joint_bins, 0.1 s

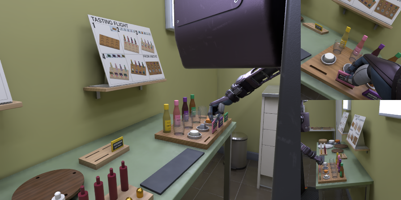R joints 37 72 -69 74 136 -35 -55, 440 -373 927, -7 29 -95, 92 39 5, 0, tips 13 32 105, 20 45 105, 6 45 105, -9 36 47, -18 35 43. Torso joints 813. Base. Camera -141 263 1178, 86 -47 -18, -49 -87 -4

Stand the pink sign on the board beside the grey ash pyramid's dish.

128 127 128 127 128 128 128 0 128 128 128 128 128 128 128 128 128 128 128 128 128 128 128 128 128 128 128
